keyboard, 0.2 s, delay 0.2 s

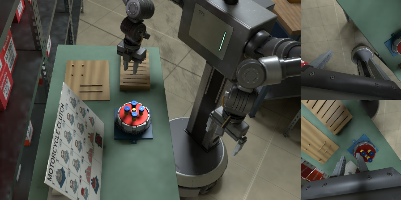R 2 913 986, 0 100 0, 89 0 -46, 32. L 323 858 610, 0 100 0, -62 0 78, 110. Camera 1151, 7 74 67, 100 -9 0

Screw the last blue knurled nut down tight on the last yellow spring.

-
